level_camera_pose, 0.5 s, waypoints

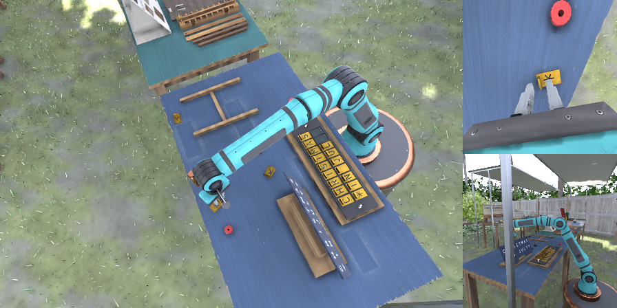R -157 1031 379, 0 100 -1, -69 0 -72, 24. Base. Camera 1918, -9 87 49, 99 10 0
R461758345500600499431500428024 B500500500

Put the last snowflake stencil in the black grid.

R461762345500600499430500429024
